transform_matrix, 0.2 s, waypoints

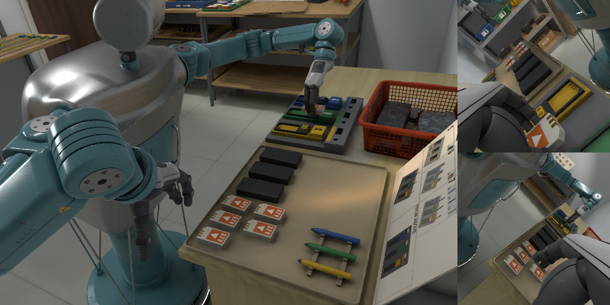R 449 -311 951, 0 0 -100, -11 99 0, 96, tips 15 -12 123, 21 106 124, 4 106 125. L 510 380 834, 0 0 -100, 2 100 0, 33, tips 15 -22 124, 21 -69 125, 4 -69 126. Base. Camera 734 -608 1317, -40 74 -54, 90 42 -9
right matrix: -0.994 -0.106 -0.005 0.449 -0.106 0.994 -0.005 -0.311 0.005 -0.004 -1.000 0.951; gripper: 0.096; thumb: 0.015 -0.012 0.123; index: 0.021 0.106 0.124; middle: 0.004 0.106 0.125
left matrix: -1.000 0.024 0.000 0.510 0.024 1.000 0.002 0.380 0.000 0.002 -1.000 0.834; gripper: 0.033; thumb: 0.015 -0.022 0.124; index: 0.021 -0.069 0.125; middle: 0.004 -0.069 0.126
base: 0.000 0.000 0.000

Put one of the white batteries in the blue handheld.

right matrix: -0.994 -0.107 -0.005 0.449 -0.107 0.994 -0.005 -0.311 0.005 -0.005 -1.000 0.951
left matrix: -0.999 0.032 -0.004 0.491 0.032 0.999 0.009 0.431 0.004 0.009 -1.000 0.835; gripper: 0.018; thumb: 0.016 -0.042 0.119; index: 0.020 -0.057 0.123; middle: 0.004 -0.061 0.124
